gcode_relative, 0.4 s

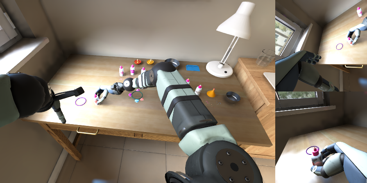R 629 -179 32, -3 83 -56, 100 4 1, 26, tips 13 20 104, 18 58 105, 4 58 106, -10 53 102. L 488 -14 235, 0 0 -100, -100 0 0, 81, tips 13 10 103, 18 -89 104, 3 -89 105, -11 -90 102. Camera 117 -51 616, 53 -42 -74, -62 -78 0

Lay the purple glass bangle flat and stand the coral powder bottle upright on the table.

T1 G91 G1 X-0.1 Y-2.6 Z0.2 A0.0 B0.0 C0.0 S43.3
T1 M100 (thumb) -0.3 -11.0 0.1
T1 M100 (index) 0.1 10.8 0.2
T1 M100 (middle) 0.0 10.0 0.2
T1 M100 (ring) 0.0 12.8 0.0
